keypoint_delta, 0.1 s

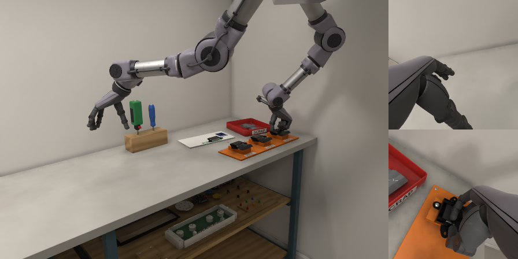R 381 464 1432, -19 98 -4, 85 18 49, 4, tips 15 32 108, 22 56 109, 5 45 65, -12 42 57, -28 39 53. L -309 302 1079, 0 100 0, 98 0 -19, 96, tips 15 12 123, 26 -105 124, 5 -106 125, -16 -106 122, -40 -102 103. Base. Camera 1298, -1 29 96, 100 3 0

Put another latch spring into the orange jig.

R501502500503500502496499497t500503500i500503502m500500500r500500500l500499501 L500500500 B500500500
